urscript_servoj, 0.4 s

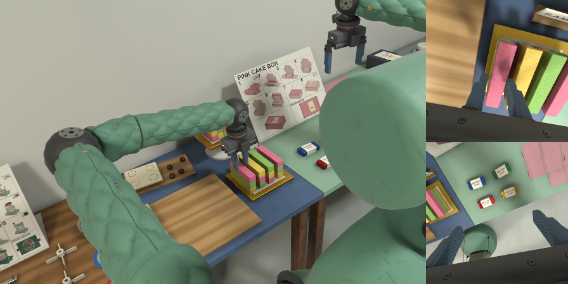R joints 105 62 -93 96 -83 99 -146, 790 -463 1141, 0 0 -100, 0 -100 0, 110. L joints 95 21 -106 95 93 -74 84, 777 -60 891, 1 -2 -100, 19 -98 2, 30. Torso joints 652. Camera -81 268 1642, 79 -22 -58, -35 -93 -12
servoj([1.8271, 1.0842, -1.6204, 1.6686, -1.4408, 1.7222, -2.5504]) # right
rq_move(0) # right
servoj([1.6514, 0.3587, -1.8527, 1.6517, 1.6180, -1.2882, 1.4709]) # left
rq_move(185) # left
set_torso([0.652])

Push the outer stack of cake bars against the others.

servoj([1.8286, 1.0827, -1.6195, 1.6651, -1.4398, 1.7240, -2.5522]) # right
servoj([1.6271, 0.4782, -1.8145, 1.7362, 1.6028, -1.1888, 1.4382]) # left
rq_move(255) # left
